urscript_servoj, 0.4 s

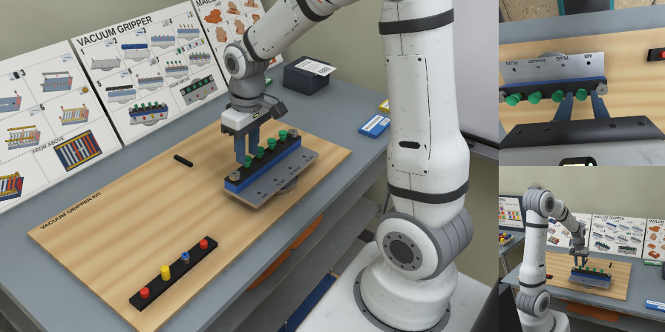R joints 9 12 122 -1 46 -8, 468 -67 115, 0 -1 -100, 0 100 -1, 33. Torso joints 435. Base. Camera -35 549 680, 50 -62 -60, -78 -63 1
servoj([0.1589, 0.2107, 2.1276, -0.0119, 0.8018, -0.1456])
rq_move(180)
set_torso([0.435])
set_base([0.000, 0.000, 0.0000])

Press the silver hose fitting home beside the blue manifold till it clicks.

servoj([-0.0421, 0.1465, 2.1777, -0.0123, 0.8173, 0.0553])
rq_move(178)
